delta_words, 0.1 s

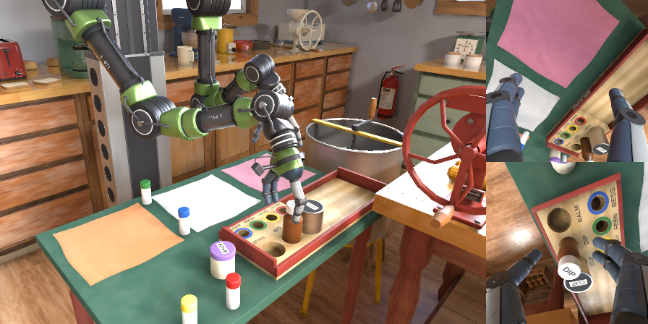R 104 449 741, 0 100 0, -51 0 86, 78, tips 0 -48 145, 12 46 146, -12 47 146. L 120 420 1110, 0 100 0, 96 0 -29, 126, tips 0 75 145, 12 -74 147, -12 -74 147. Base. Camera 582, 1 41 91, 100 -2 0

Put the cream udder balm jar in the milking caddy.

R left 43 up 3 near 23 cw 2 open 1t500500500i500500500m500500500 L right 0 tipaway 0
